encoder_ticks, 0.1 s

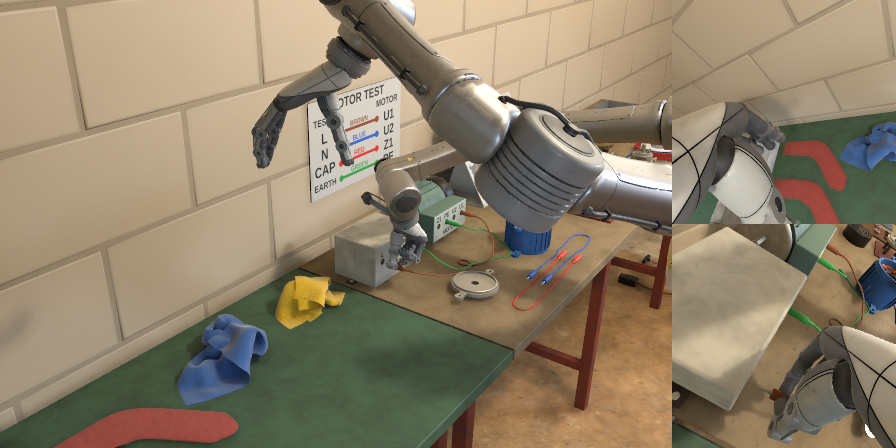R joints 80 20 -85 49 -107 89 -31, 713 -57 59, 17 23 -96, -13 -96 -26, 0, tips 18 42 122, 19 62 123, 7 48 68, -11 46 60. L joints 94 89 -61 87 -100 91 -135, 611 454 512, 0 0 -100, -89 -46 0, 104, tips 9 10 133, 25 -112 135, 6 -113 135, -11 -113 131. Torso joints 810. Camera 64 1250 833, 48 -77 -41, -85 -52 -2
2958,2276,1079,2611,834,3056,1693,0,18,42,122,19,62,123,7,48,68,-11,46,60,3113,3064,1356,3038,906,3086,506,104,9,10,133,25,-112,135,6,-113,135,-11,-113,131,810

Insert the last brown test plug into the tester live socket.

2959,2273,1079,2601,831,3054,1700,0,22,74,103,26,31,101,7,48,68,-11,46,60,3113,3064,1356,3037,906,3086,506,104,9,10,133,25,-112,135,6,-113,135,-11,-113,131,810
